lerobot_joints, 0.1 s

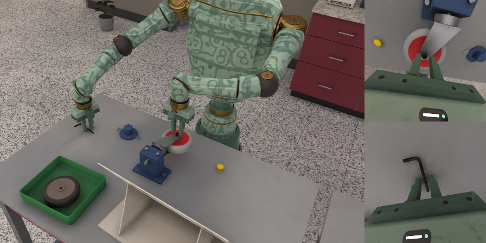R joints 50 40 -46 53 86 -97 -41, 520 -433 12, -1 0 -100, -96 27 1, 22. L joints 79 4 -88 75 108 -104 -81, 469 -27 134, 1 0 -100, -8 -100 0, 22. Torso joints 416. Base. Camera 1335 371 966, -71 -31 -64, -44 89 6
{"right_j1.pos": 49.8, "right_j2.pos": 39.7, "right_j3.pos": -45.5, "right_j4.pos": 53.4, "right_j5.pos": 86.2, "right_j6.pos": -97.0, "right_j7.pos": -41.2, "right_grip.pos": 20, "left_j1.pos": 79.0, "left_j2.pos": 4.2, "left_j3.pos": -88.5, "left_j4.pos": 74.8, "left_j5.pos": 108.2, "left_j6.pos": -104.4, "left_j7.pos": -81.2, "left_grip.pos": 20, "t1.pos": 415.9, "forward.pos": 0.0, "left.pos": 0.0, "turn_left.pos": 0.0}

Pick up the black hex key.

{"right_j1.pos": 49.8, "right_j2.pos": 39.6, "right_j3.pos": -45.6, "right_j4.pos": 53.2, "right_j5.pos": 86.1, "right_j6.pos": -96.9, "right_j7.pos": -41.3, "right_grip.pos": 20, "left_j1.pos": 80.8, "left_j2.pos": 4.0, "left_j3.pos": -91.1, "left_j4.pos": 74.5, "left_j5.pos": 109.3, "left_j6.pos": -101.9, "left_j7.pos": -56.2, "left_grip.pos": 20, "t1.pos": 415.7, "forward.pos": 0.1, "left.pos": 0.0, "turn_left.pos": 0.0}
